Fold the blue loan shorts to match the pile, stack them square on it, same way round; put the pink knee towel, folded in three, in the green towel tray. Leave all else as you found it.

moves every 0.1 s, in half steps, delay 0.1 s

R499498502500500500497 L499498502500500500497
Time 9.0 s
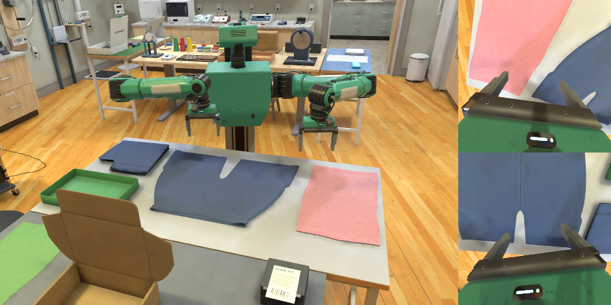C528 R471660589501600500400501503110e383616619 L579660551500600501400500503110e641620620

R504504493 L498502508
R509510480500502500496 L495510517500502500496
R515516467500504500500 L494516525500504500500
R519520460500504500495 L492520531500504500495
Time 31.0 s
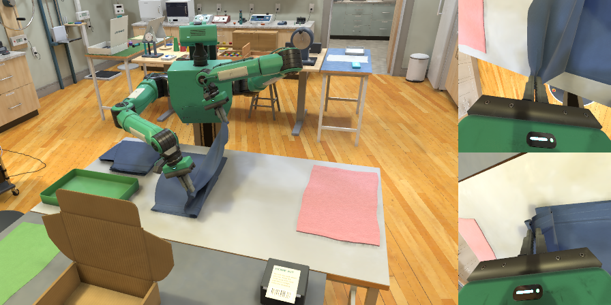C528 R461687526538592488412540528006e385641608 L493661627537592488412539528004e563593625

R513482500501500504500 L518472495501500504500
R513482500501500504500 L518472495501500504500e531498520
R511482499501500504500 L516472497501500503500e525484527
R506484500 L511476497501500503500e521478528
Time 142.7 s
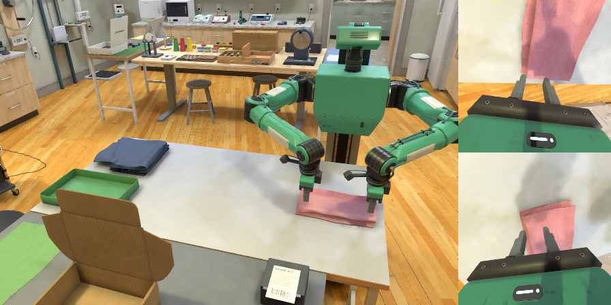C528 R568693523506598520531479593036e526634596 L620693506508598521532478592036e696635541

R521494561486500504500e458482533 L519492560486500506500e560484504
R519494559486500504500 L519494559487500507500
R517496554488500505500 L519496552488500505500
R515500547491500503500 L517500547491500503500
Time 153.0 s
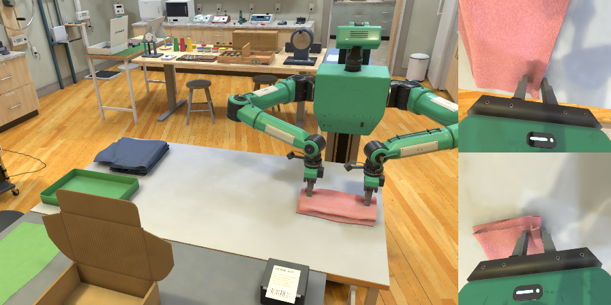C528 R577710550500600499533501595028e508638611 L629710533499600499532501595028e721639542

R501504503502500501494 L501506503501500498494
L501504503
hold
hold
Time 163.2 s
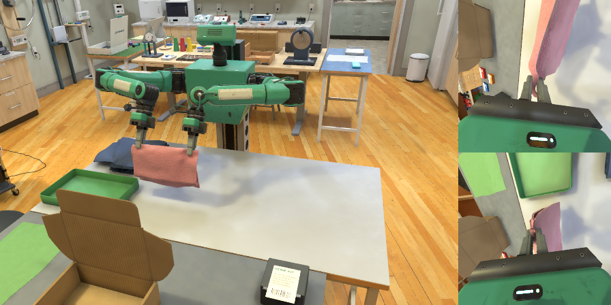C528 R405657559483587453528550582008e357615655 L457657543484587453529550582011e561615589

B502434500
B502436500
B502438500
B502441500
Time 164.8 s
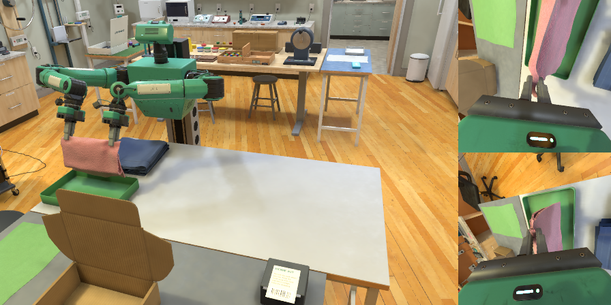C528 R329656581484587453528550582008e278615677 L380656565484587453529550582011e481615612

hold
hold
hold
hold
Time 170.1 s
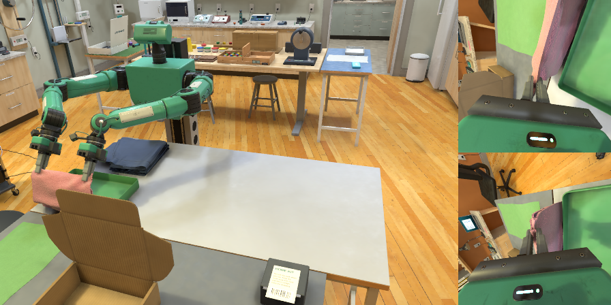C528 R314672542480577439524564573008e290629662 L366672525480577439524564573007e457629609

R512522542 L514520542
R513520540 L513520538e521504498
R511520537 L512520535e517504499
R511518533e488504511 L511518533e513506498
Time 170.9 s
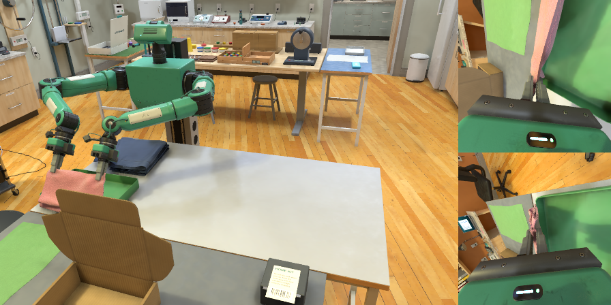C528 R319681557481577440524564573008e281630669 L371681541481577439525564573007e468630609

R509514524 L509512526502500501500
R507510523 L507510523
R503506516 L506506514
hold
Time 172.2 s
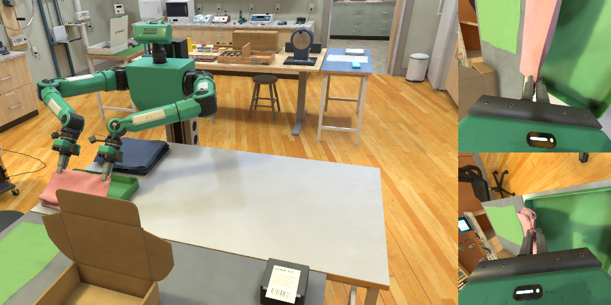C528 R322686564481578440525563574008e278631671 L373686547481578440525563574007e472631609

R508514528 L511514526
R509516530 L512518529
R511518531 L511520531
R511520531 L511522533
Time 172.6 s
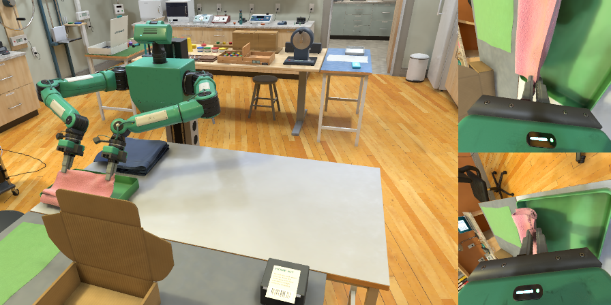C528 R324689569481578440525563574008e276632673 L375689553481578440525563574007e475633609

R511524533 L511522533e508506501
R511524533 L511524531
R511524531502500501500 L509524530501500498500
R510526528 L509528530503500499500
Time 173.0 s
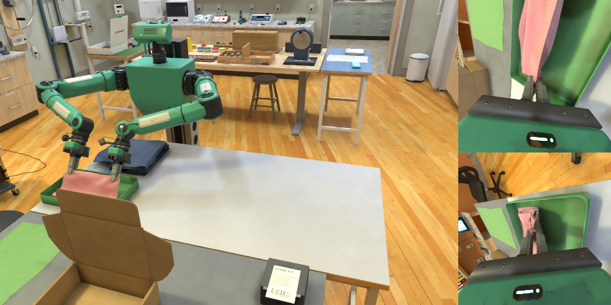C528 R326695576481578440525563574008e274634675 L377695559481578440525563574007e478634609

R509526526503500499500 L511526526
R507526525 L509524524
R507522523 L508522521
R507518519 L505520518501500498500
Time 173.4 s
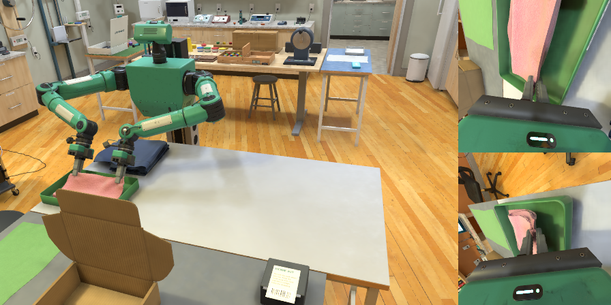C528 R328701581481579441525562575008e272637676 L379701565481578441525562574007e480637609

R504514514 L504516514503500499500
R501510509 L503508509
hold
hold
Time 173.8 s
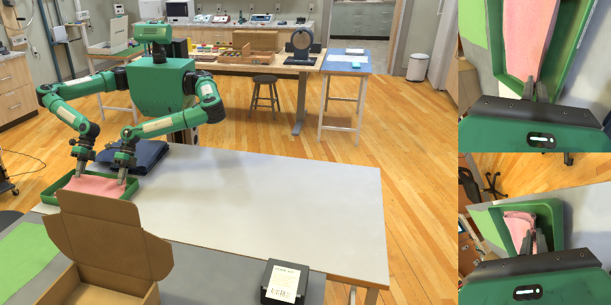C528 R328704583481579441525562575008e272639677 L380704567482579442525561575007e481639609

hold
L499498502
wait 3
R500496500500500500510 L500496500499500502503
R499496497500500500518 L499496497499500502519
R499494496 L499494497
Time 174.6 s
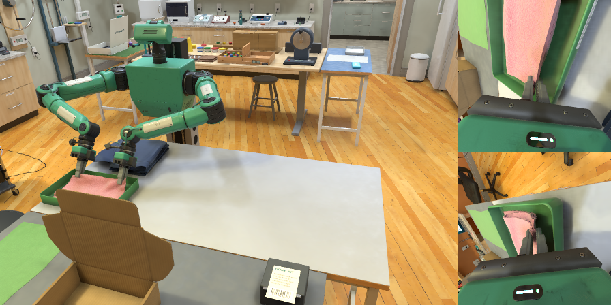C528 R328704583481579441525561575015e272639677 L380704567481579442525561575011e481639609

R501494498 L500492500
R501490509504500499500e500488500 L503490509503500499500
R505486518507500498500 L507488519507500498500
R507480523509500497500 L507482523509500497500
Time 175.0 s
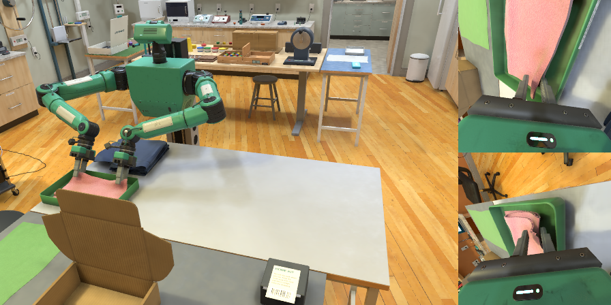C528 R328703583482580443525560576026e272638677 L380703567481579442525561575026e481638609

R509478524511500497500 L508478521509500497500
R507470519511500497500 L505468516509500497500
R504464514509500497500 L504462514509500497500
R503458511509500497500 L505458512511500497500
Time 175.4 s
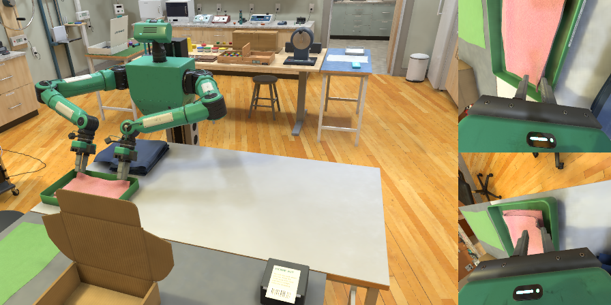C528 R330698587484584449526554580026e271634677 L381698571483584448526555580026e482634610

R503454509511500497508 L503456511511500497509
R503454509514500496500 L503452509512500495500
R503454509514500496519 L503454509512500495510
R503452511514500496500 L503452509514500496500e492470504
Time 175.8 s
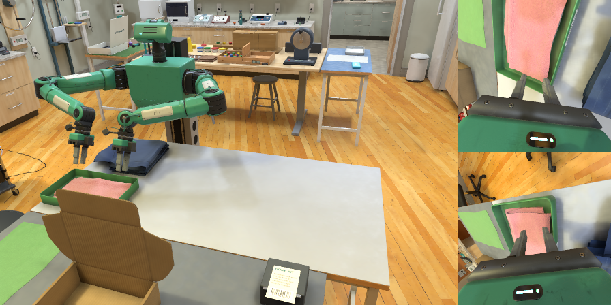C528 R330689589486589456528546584034e272629678 L382689573485588456528547584035e482630610

R503452511514500496510e509474497 L505452512514500494511e490470505
R503450511514500496500 L503450511514500494500
R503448509514502496511 L503450509514500496510
R503452509516500495500 L503452509516498497500
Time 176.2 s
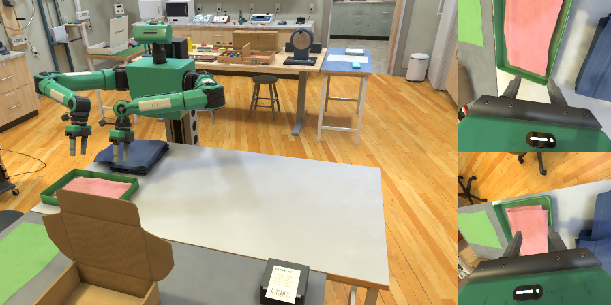C528 R331678591489593466529536589055e273623678 L382679575489593465530536588056e481623611

R503452509516500495509 L505452510516498495510
R503454511514500496500 L503452509514500494500
R503454511514500496509 L503452509512500495508
R503454509514500496500 L503452511512500495500
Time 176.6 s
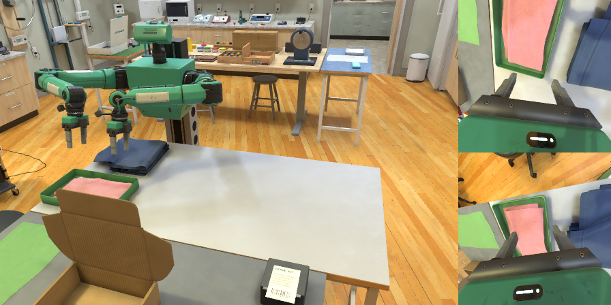C528 R332668593493597477530524592075e275619677 L383668577493597477530524592076e479619611

R503456509511500497508 L505456512514500496508
R505456510511500497500 L503458509511500497500e485482501
R503458509511500497506 L503460509511500497506e484478503
R503462509511500497500 L503462509512500495500e482484503
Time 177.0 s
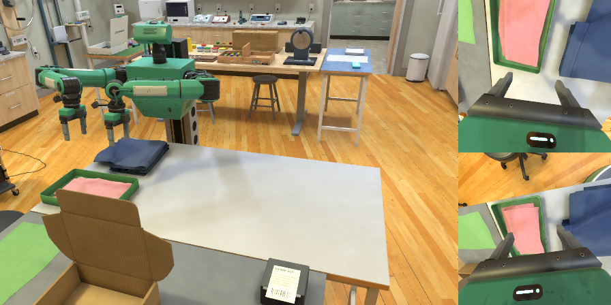C528 R332659595496599486531514594092e278615676 L384659579495599486531515594092e476615612

R501464511511502497506 L503466509509500497506
R501466509509500497500 L504466508508500496500
R504470508508500496504 L503470509508500496504
R504474508507500498500 L501474509507500498500
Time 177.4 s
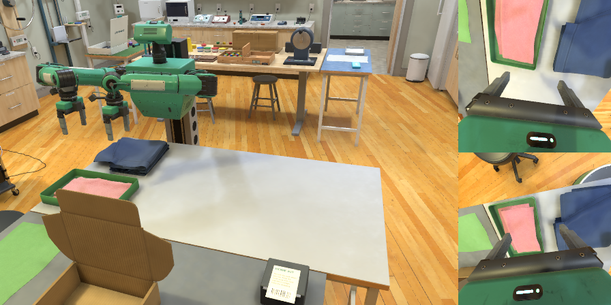C528 R333651597498600495531506595104e280612675 L384651581498600494531506595104e474612613

R502478507506500500500 L502478507506500500500
R501482504504500499500 L503482505504500499500
R503486505503500499500 L503486505503500499500
R501492504 L501492503503500499500
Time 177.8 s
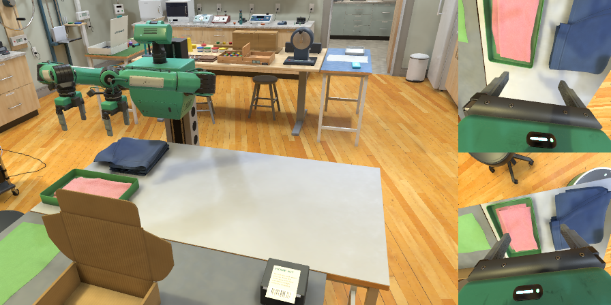C528 R333646598500600499531501595108e282610674 L385646582499600499532502595108e472610613

hold
L499498502
hold
R501498503
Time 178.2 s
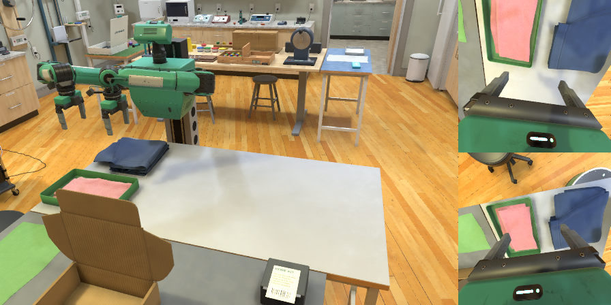C528 R333645598500600500531500595108e282610674 L385646582500600500532500595108e471610613

L501498503
hold
hold
hold
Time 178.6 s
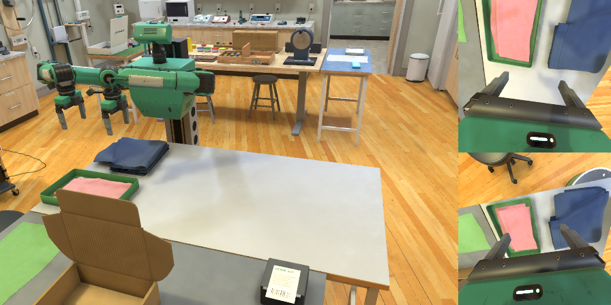C528 R333645598500600500531500595108e282610674 L385646582500600500532500595108e471610613

hold
hold
hold
hold
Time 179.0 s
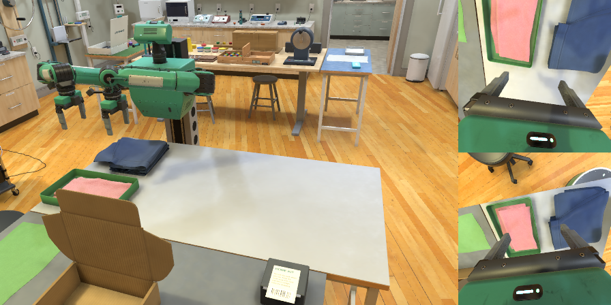C528 R333645598500600500531500595108e282610674 L385646582500600500532500595108e471610613

done
